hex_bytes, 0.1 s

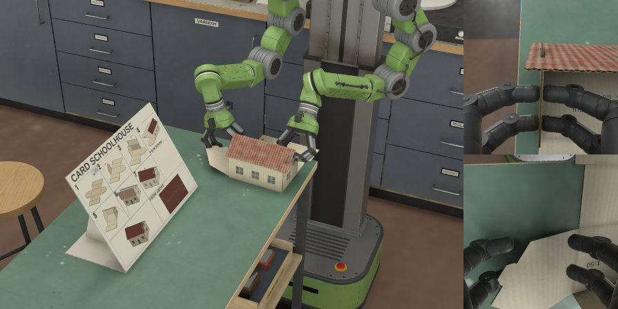R -20 1283 1976, 23 97 -12, 86 -26 -44, 54, tips 18 -34 134, 18 35 136, -18 36 136, -18 -35 136. L 181 1237 1841, -30 76 -58, -89 0 45, 0, tips 18 7 125, 18 -8 124, -18 -7 128, -18 7 128. Base. Camera 2148, 0 55 84, 100 0 0

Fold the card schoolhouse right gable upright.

8028667A57938008016167FF7B381580084B80380084B8038007B4803800800800800800800FFF800800800800800800800800800800800800800800800
